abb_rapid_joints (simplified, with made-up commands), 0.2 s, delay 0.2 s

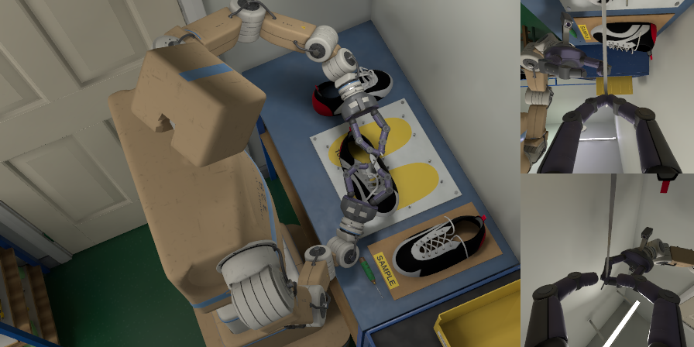R joints 12 1 -66 48 44 53 -44, 401 12 188, 66 61 43, -71 69 12, 24, tips 0 -20 130, 0 20 131. L joints 56 35 -76 82 -32 30 -47, 419 29 231, 1 -95 -30, 100 1 0, 0, tips 0 5 146, 0 -5 147. Torso joints 620. Base. Camera 51 -580 1660, 5 43 -90, 92 -37 -12
T_ROB_R: MoveAbsJ [12.1,0.9,-65.5,47.5,44.2,53.1,-43.9], v10, fine, tool0;
T_ROB_R: g_MoveTo 23.7;
T_ROB_R: Set_thumb [0.0,-20.3,130.4];
T_ROB_R: Set_index [0.0,20.0,130.7];
T_ROB_L: MoveAbsJ [55.8,34.5,-75.8,81.6,-31.9,30.2,-46.8], v10, fine, tool0;
T_ROB_L: g_MoveTo 0.0;
T_ROB_L: Set_thumb [0.0,5.1,146.0];
T_ROB_L: Set_index [0.0,-5.3,147.4];
Set_torso [620.4];
Set_base [0.0,0.0,0.0];

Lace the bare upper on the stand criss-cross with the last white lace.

T_ROB_R: MoveAbsJ [14.5,-3.5,-63.4,43.0,42.3,53.4,-44.6], v100, fine, tool0;
T_ROB_R: g_MoveTo 13.6;
T_ROB_R: Set_thumb [0.0,-15.3,130.3];
T_ROB_R: Set_index [0.0,15.0,130.7];
T_ROB_L: Set_thumb [0.0,-16.5,133.3];
T_ROB_L: Set_index [0.0,27.6,126.4];
Set_base [0.1,-0.1,0.0];
